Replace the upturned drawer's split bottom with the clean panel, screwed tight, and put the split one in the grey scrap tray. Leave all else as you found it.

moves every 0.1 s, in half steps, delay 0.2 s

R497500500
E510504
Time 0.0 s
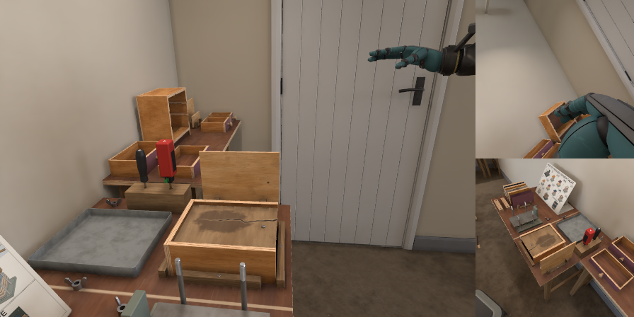C521 R587511426403515482480481596080t513490603i518589604m503590605e683494348

E535513
E568525
R498500501 E594535
E602539
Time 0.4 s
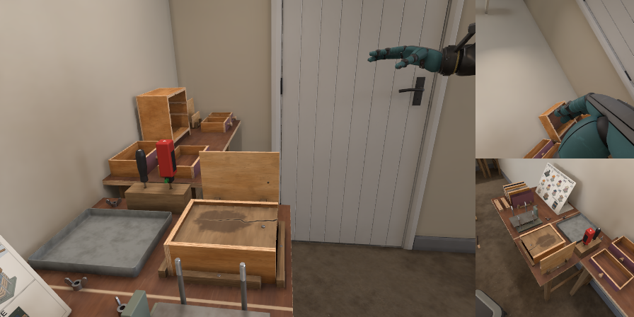C521 R587511426403515482480481596080t513490603i518589604m503590605e683494348

E587533
E556522
hold
hold
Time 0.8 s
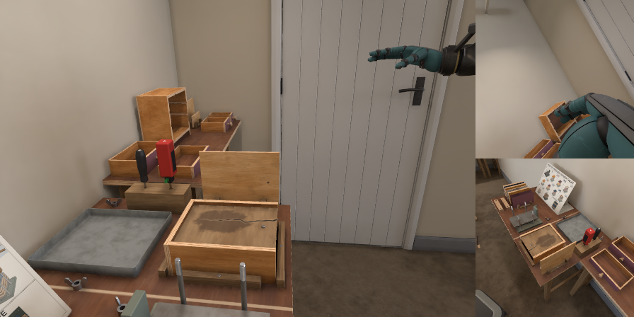C521 R587511426403515482480481596080t513490603i518589604m503590605e682494348

hold
hold
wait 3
B505501497
B513503493
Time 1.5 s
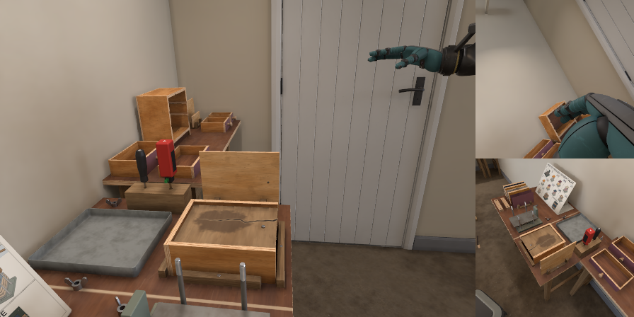C521 R587511426403515482480481596080t513490603i518589604m503590605e682494348

B522506489
B531509485
B539510480
B547512476
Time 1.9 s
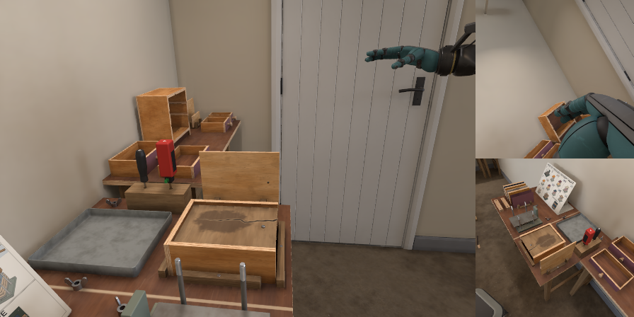C521 R584511426402515484481481596080t513490603i518589604m503590605e678494346

B553513473
B559515470
B564515467
B568516465
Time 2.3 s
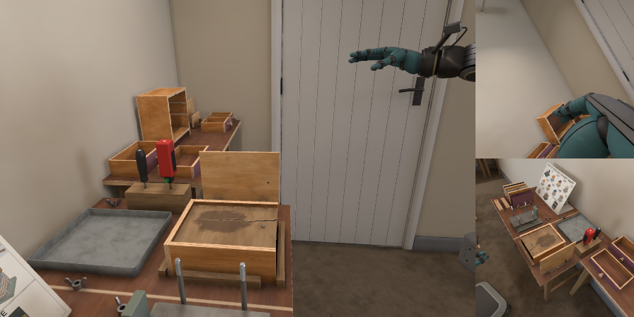C521 R571511423402515490488481597080t513490603i518589604m503590605e660494337

B571517464
B572518463
B572517463
B571517464
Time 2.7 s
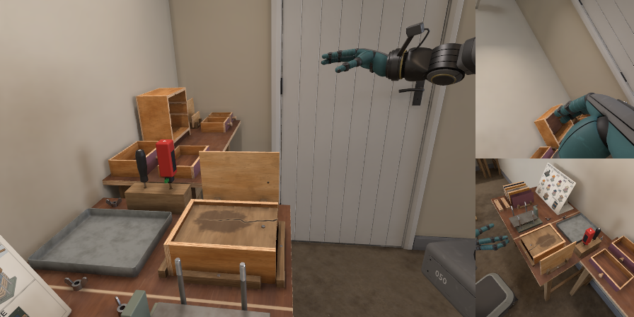C521 R552511420401515500497481598080t513490603i518589604m503590605e632494326

B569517465
B566516466
B561515469
B555514472
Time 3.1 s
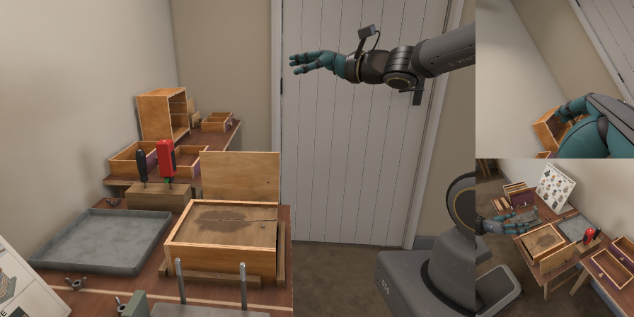C521 R531511419402515510508481598080t513490603i518589604m503590605e601494317

B549512475
B542510478
B534509482
B525507487
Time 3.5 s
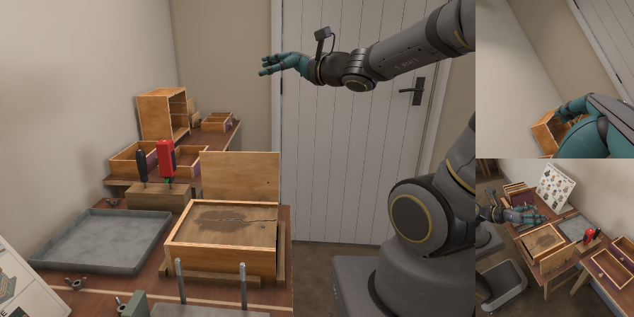C521 R514511420403515519516481597080t513490603i518589604m503590605e575494312

B516504492
B508502496
hold
hold
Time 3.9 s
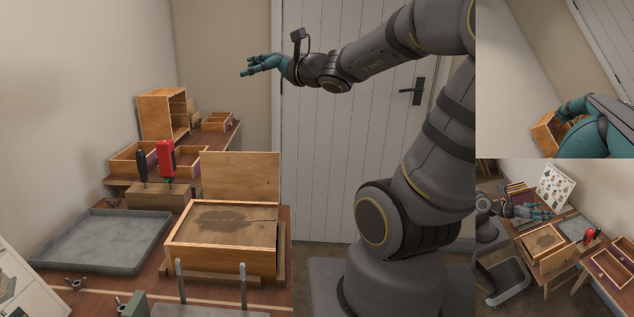C521 R506511421404515523520481596080t513490603i518589604m503590605e563494311

hold
hold
R484508505506494490500t500502501i500498501m500498500
R468514509513488478500t500505501i500495501m500495500
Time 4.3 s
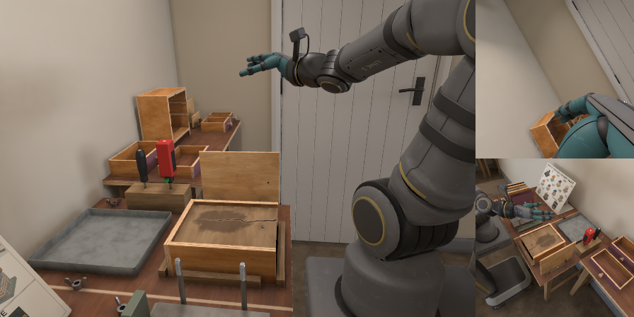C521 R506511421404515523520481596080t513490603i518589604m503590605e562494311

R449524516520480467500t500501500i500498501m500499500
R438530521526474457500t500508502i500494501m500496500
R429534521528470453500t500501500i500499500m500498500
R426536521530470449500
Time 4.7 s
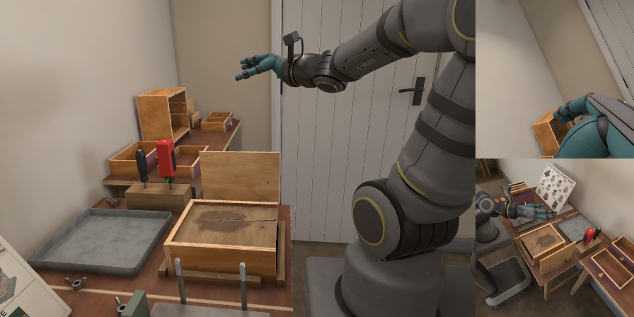C521 R502513422404523518512474596080t513493604i518585605m503586605e561492315

R426536521530470449500
R426536521530470449500t500499500
R425536519530470449500
R425534519530470449500
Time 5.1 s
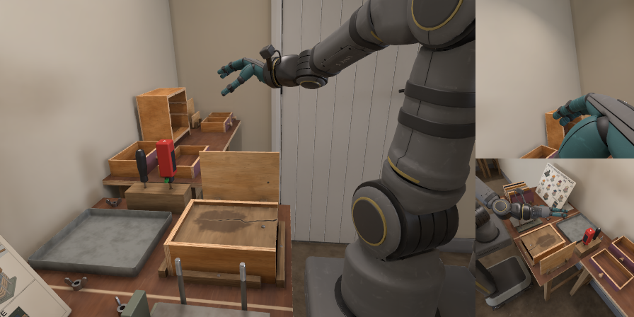C521 R491519425412547508486458590077t513495604i518584605m503585605e558490326

R425534519531470451500
R425534519530472452500
R424536517530472452500
R424536517530472449500
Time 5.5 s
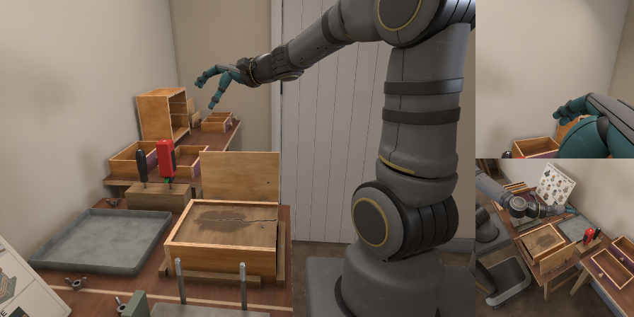C521 R479526428429570504457451576077t513494605i518584605m503585605e554490337

R424536517530470449500
R424536517530470449500
R423538515531470451500
R423538515531470451500
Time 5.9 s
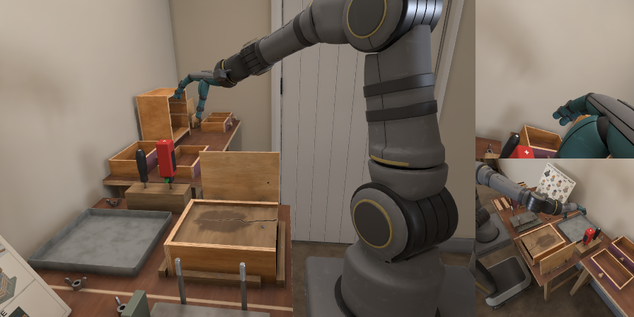C521 R467533431451587508432456558077t513494605i518584605m503585605e548492348

R423540515531470451500
R423540515530472449500
R425540514530472449500
R427540513531472451500
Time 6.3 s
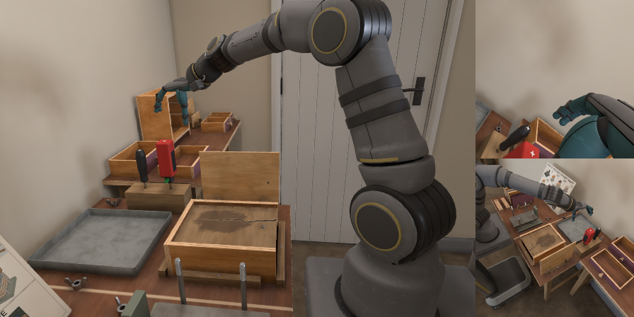C521 R455540434475595517412470537077t513494605i518584605m503585605e538496357

R436534510527474459500
R450526509521480469500
R471516506514488480500
hold
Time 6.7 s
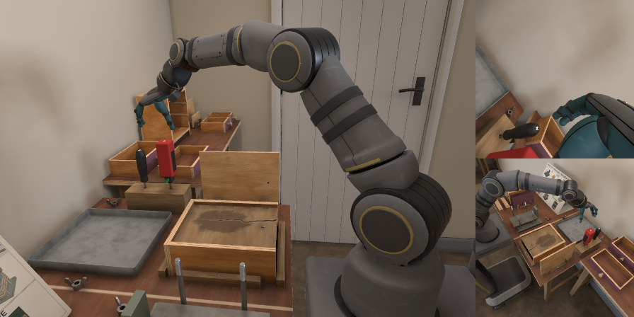C521 R443547437499595532402493518077t513494605i518584605m503585605e524506364

hold
R500498500
hold
hold
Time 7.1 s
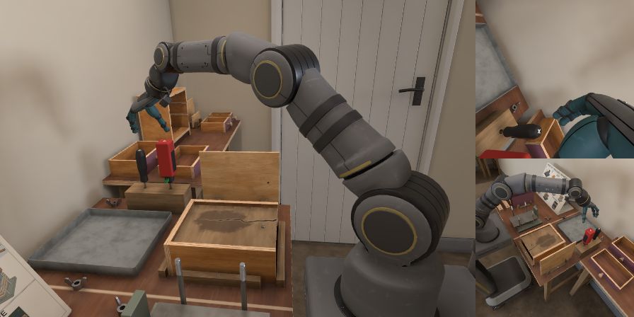C521 R440549438505593537401501513077t513494605i518584605m503585605e520510366

hold
R505510509
R512524516498502501500
R519540524
R519550528
R516558530500502500500
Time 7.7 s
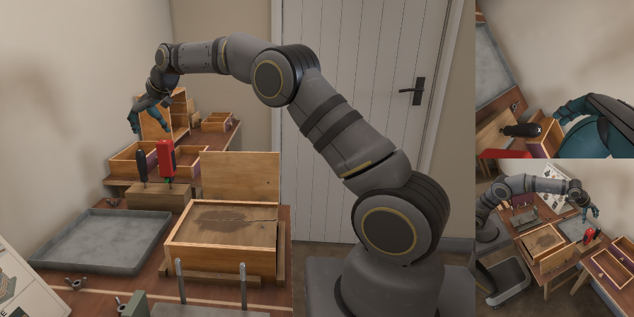C521 R440550439505593537401500513077t513494605i518584605m503585605e520510366

R512568532
R508572530
R506570529
R504560523
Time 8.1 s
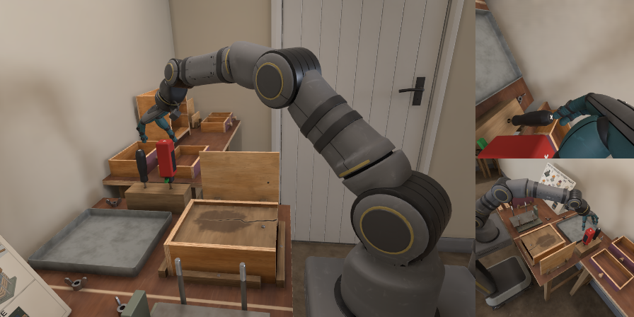C521 R443559444505593537401500514077t513494605i518584605m503585605e521512369

R501546518
R502526511
R500512504
hold
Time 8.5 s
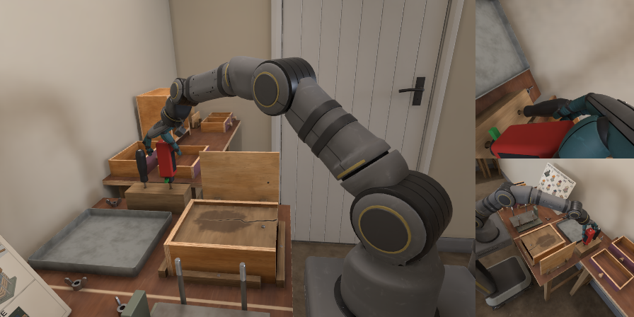C521 R444570448506593537401500514077t513494605i518584605m503585605e520516372

Rt500502500i500497500m500497500
Rt500505500i500495500m500495500
Rm500495500
Rt500504500i500496500m500495500
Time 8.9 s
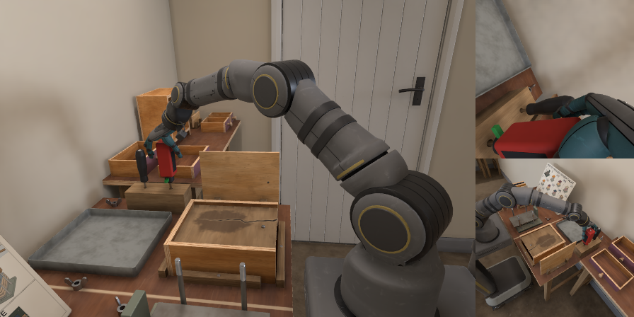C521 R444572448505593537401500514074t513496605i518582605m503583605e520516373

Rt500504500i500495500m500495500
Rt500504500m500495500
Rt500504500i500496500m500495500
Rt500504500i500495500m500495500
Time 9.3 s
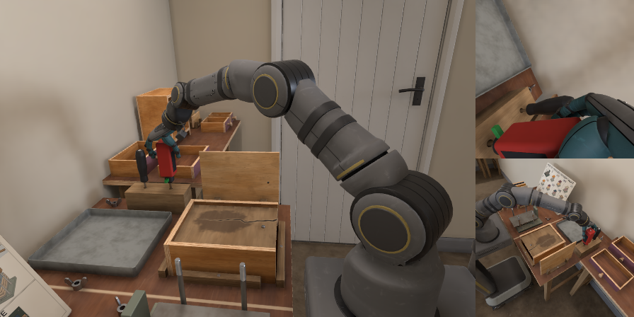C521 R444572448505593537401500514063t513501605i518576605m504577605e520516373

Rt500504500m500495500
Rt500504500i500495500m500495500
Rt500504500i500495500m500495500
Rt500504500i500495500m500495500
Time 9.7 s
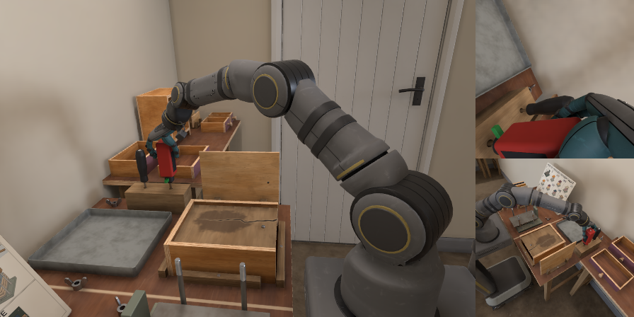C521 R444572448505593537401500514053t513506605i518571605m504571605e520516373

Rt500504500i500495500m500495500
Rt500504500i500495500m500495500
Rt500504500i500495500m500495500
Rt500504500i500495500m500495500
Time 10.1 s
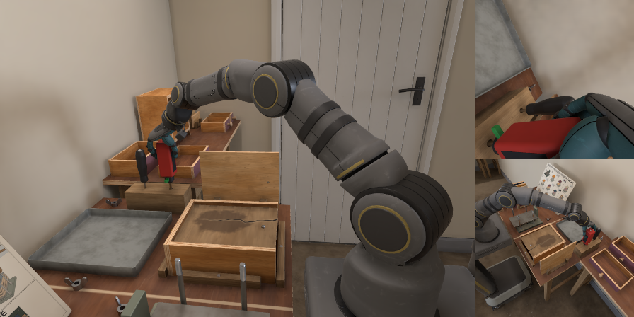C521 R444572448505593537401500514042t513510605i518565605m504565605e520516373

Rt500503500i500498500m500499500
Rt500512499i500493499m500497499
Rt501521496i500488497m500495498
Rt501523495i500486496m500493497
Rt502524495i499484496m500491498
hold
R500498500
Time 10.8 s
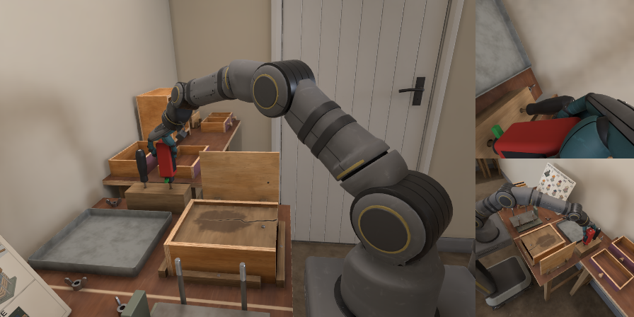C521 R444572448505593537401500514036t513513605i518562605m504562605e520516373

hold
hold
hold
hold
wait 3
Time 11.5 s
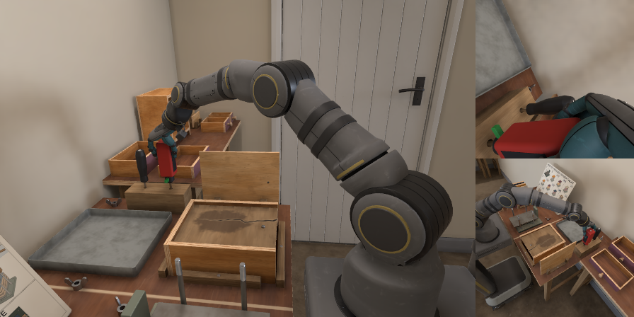C521 R444572449505593537401500514036t513512605i517561605m503562606e520516373

Re513500511
Re520500518
Re525502522
R500496500e524504521
R500484500e518502515
R500466500
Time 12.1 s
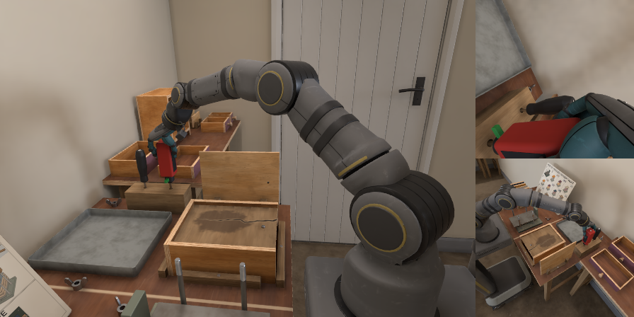C521 R444572448506593537401500514036t513512605i517561605m503562606e522516375

R500440500
R499420498t500524494i500485496
R499408498
R501402497
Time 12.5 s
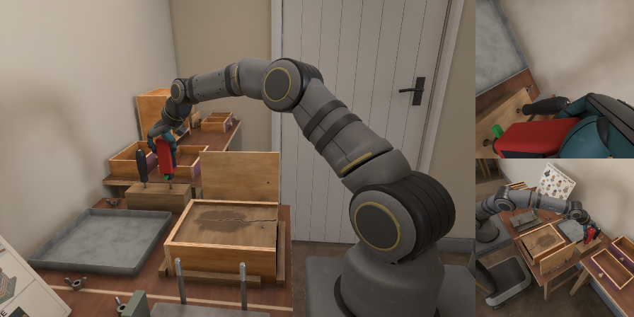C521 R444568449506593537401500514036t514512605i517561605m503561606e525516377

R511408491
R527414482500498500500
R550426466500496500500
R569438452500494500500
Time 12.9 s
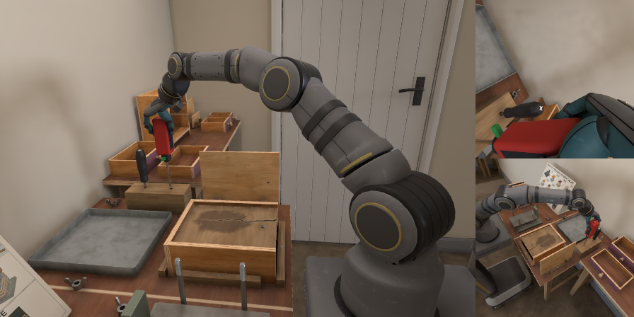C521 R444552448505593537401500514036t513512605i518561605m503562606e524516375

R579454441
R580468439500496500500
R581482433500496500500
R589490426499494498500
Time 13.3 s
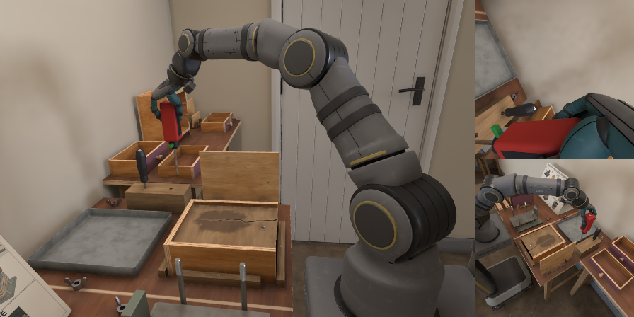C521 R454542442504593537401500512036t513512605i518561605m503562606e534504369

R600498418
R609506410499496498500
R618516400499496498500
R622522395
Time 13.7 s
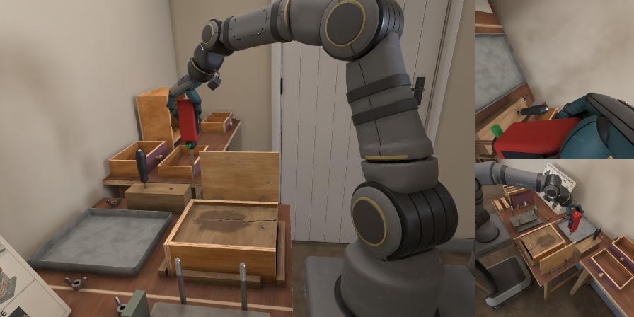C521 R469539430503593538400499509036t513513604i518561605m503562606e546493354

R620524396497496499500
R612524403
R604522408497496499500e527524377
R601522412e526534382
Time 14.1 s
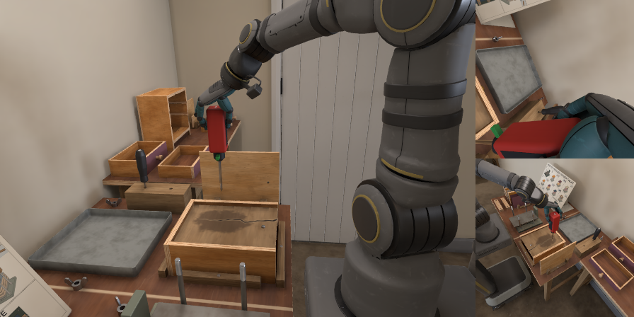C521 R489542413502592538400500507036t513512604i518561605m503562606e553490329

R589520422499496498500e521536399
R572516437e519534422
R546510459e513524451
Rm500491497e507514477
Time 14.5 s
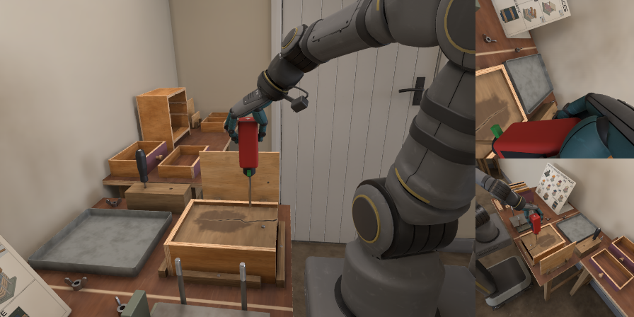C521 R506546398501593538400499505036t513513604i518561605m503562606e558495308

hold
hold
hold
hold
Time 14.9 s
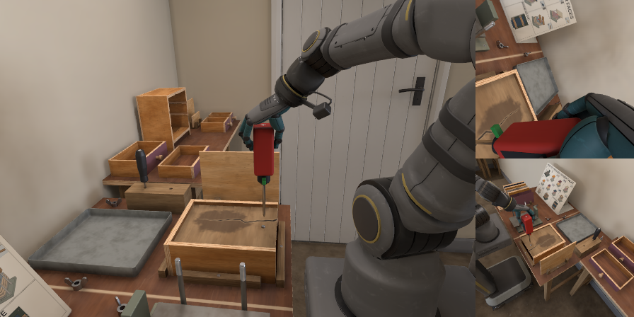C521 R512548392501593538400500504036t513512604i518561605m503562606e560498302

hold
R499498503
hold
hold
hold
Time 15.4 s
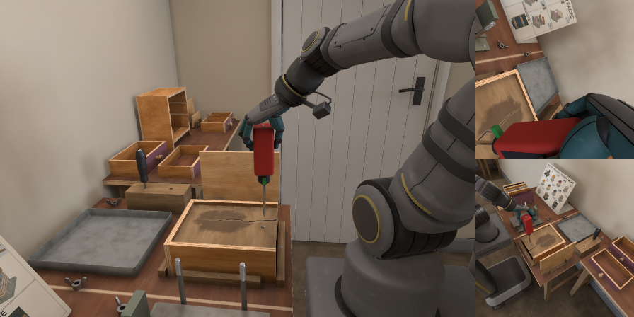C521 R512548392501593537400500504036t513512604i518561605m503562606e560498302

R496506500
R495514499
R495518499
R496518500
R497516499
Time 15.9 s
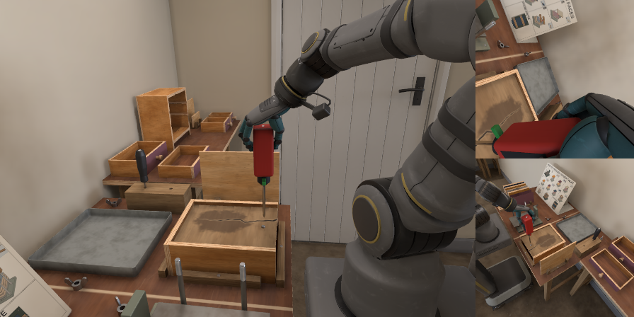C521 R512549392501593537400500504036t513512604i518561605m503562606e560498302

R497516499
R497514499
R498514501
R498508501
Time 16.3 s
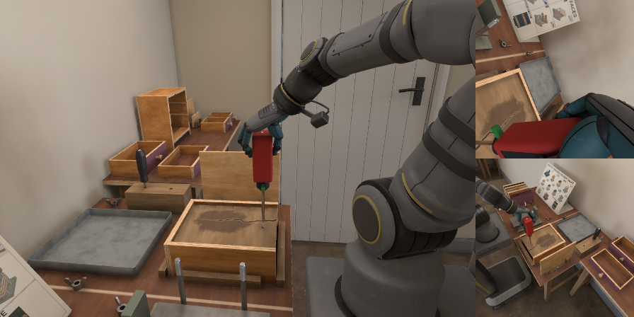C521 R512552392501593537400500504036t513512604i518561605m503562606e560497303

hold
hold
hold
hold
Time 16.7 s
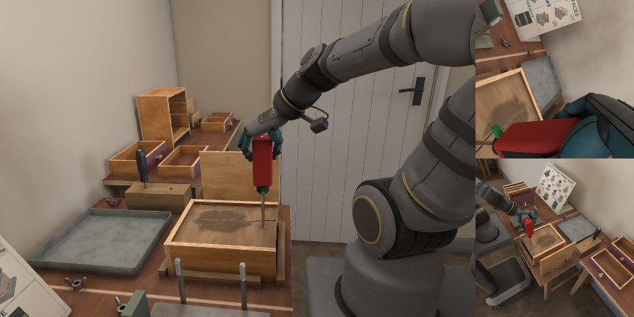C521 R511554392501593537400500504036t513512604i518561605m503562606e561497303

R498500501
hold
R498502501
hold
hold
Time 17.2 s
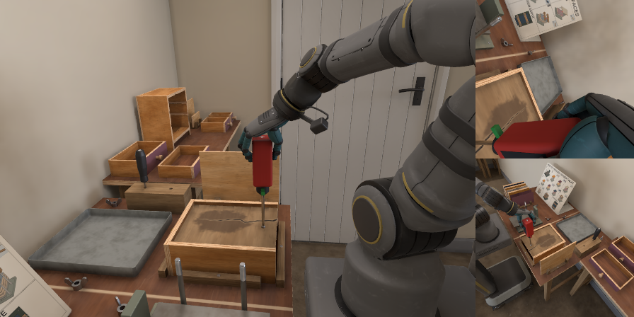C521 R511554392501593537400500504036t513512604i518561605m503562606e561497303

R498500501
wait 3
R498504501
R498510501
R500514500
R500514500
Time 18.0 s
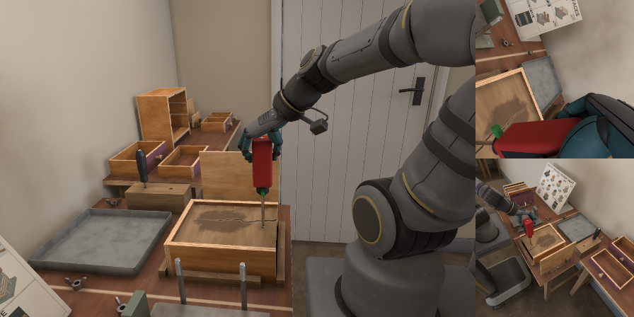C521 R511555392501593537400500504036t513512604i518561605m503561606e561497303

hold
R499510503
hold
hold
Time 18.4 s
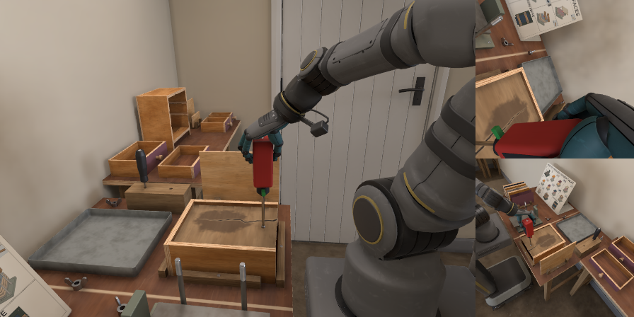C521 R511555392501593538400499504036t511512604i517560605m503561605e561497303

Rt504524495m501491497
hold
hold
hold
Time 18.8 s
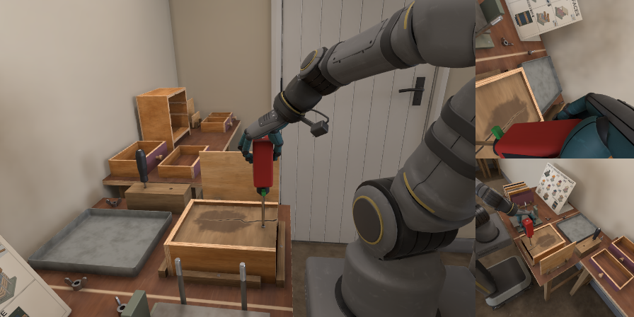C521 R512555392501593538400499504036t510512604i517560605m503561605e561497303

R498510501
Rt505524495
hold
R498510504
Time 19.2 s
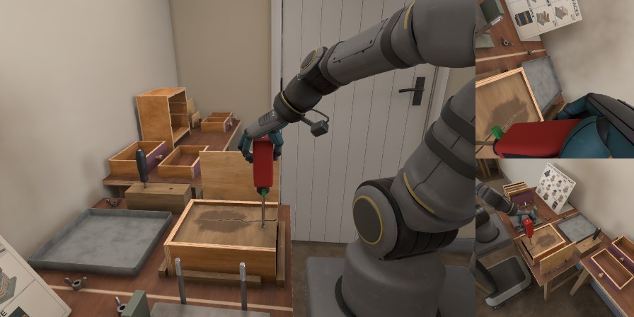C521 R512555392501593538400499504036t511512604i517560605m503561605e561497303

hold
hold
hold
R498510501
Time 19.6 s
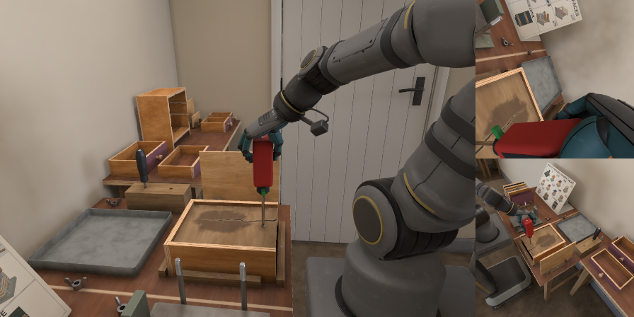C521 R511555392501593538400500504036t511512604i517560605m503561604e561497303

hold
hold
Rt505524495m500492498
hold
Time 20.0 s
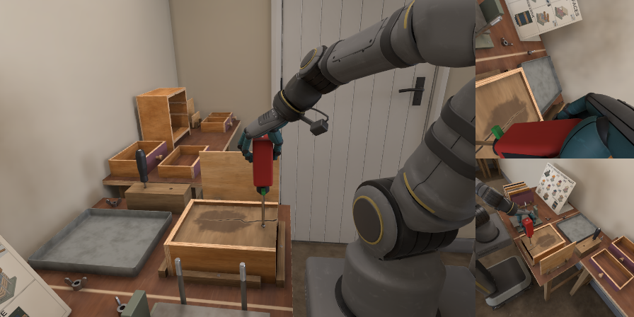C521 R511555392501593538400500504036t511512604i517560605m503561604e561497303

hold
R499510503
hold
hold
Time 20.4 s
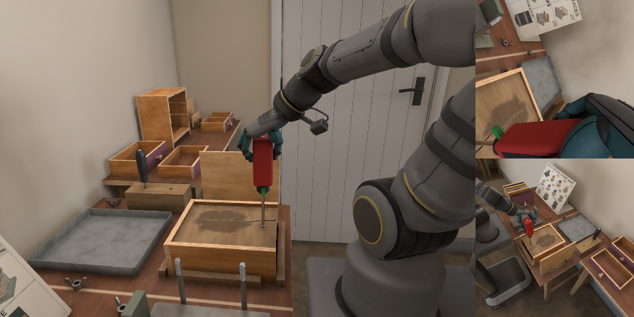C521 R511554392501593538400500504036t512512604i517560605m503561604e561497303

hold
hold
hold
R498510501
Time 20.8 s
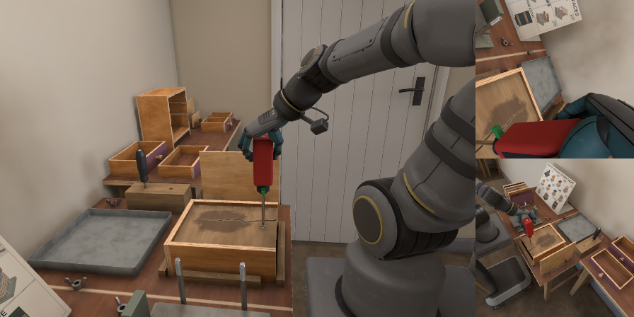C521 R512554392501593538400500504036t512512604i517560605m503561605e561497303

hold
hold
hold
hold
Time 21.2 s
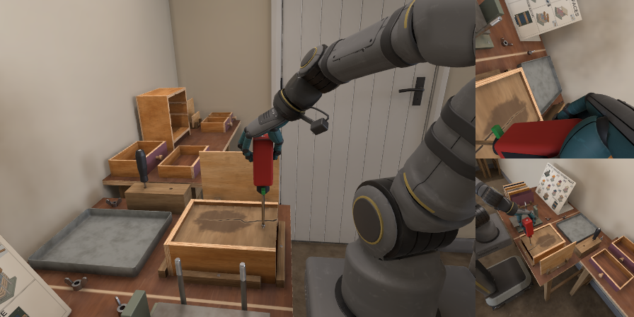C521 R512554392501593538400500504036t512512604i517560605m503561605e561497303

hold
hold
hold
hold
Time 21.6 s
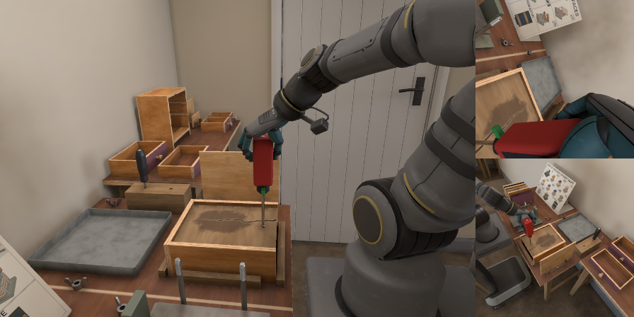C521 R512554392501593538400500504036t512512604i517560605m503561605e561497303

hold
hold
Rt505525495
hold
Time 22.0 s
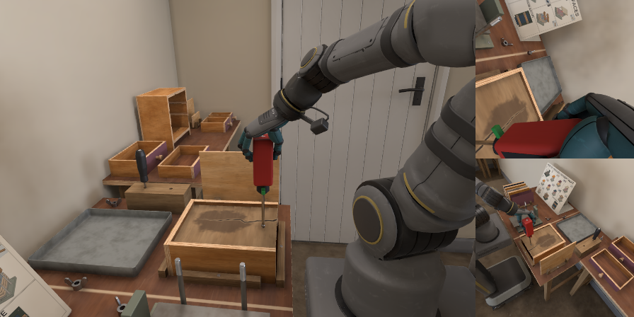C521 R512554392501593538400500504036t512512604i517560605m503561605e561497303

hold
R498504501
R498498501
R498492504
